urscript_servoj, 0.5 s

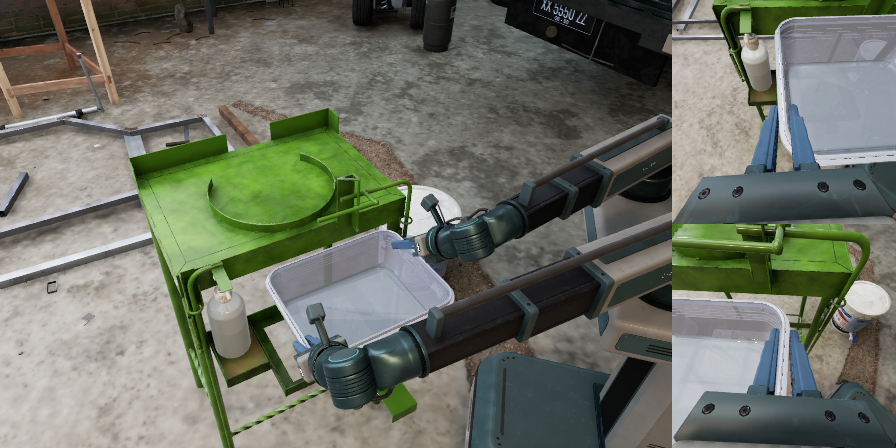R joints -50 76 105 -51 -91 -83, 561 157 968, 59 -51 -63, -70 -71 -7, 13. L joints 41 119 153 51 -90 96, 678 473 967, 51 -59 -63, -71 -70 9, 13. Torso joints 629. Camera 464 1011 1728, 21 -74 -64, -96 -28 0
servoj([-0.8802, 0.076, 0.105, -0.8945, -1.5909, -1.4570]) # right
rq_move(215) # right
servoj([0.7183, 0.119, 0.153, 0.8933, -1.5783, 1.6731]) # left
rq_move(215) # left
set_torso([0.629])

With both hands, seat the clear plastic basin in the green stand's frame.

servoj([-0.8834, 0.076, 0.105, -0.9044, -1.5997, -1.4706]) # right
rq_move(255) # right
servoj([0.7231, 0.118, 0.152, 0.9097, -1.5682, 1.6555]) # left
rq_move(255) # left
set_torso([0.571])
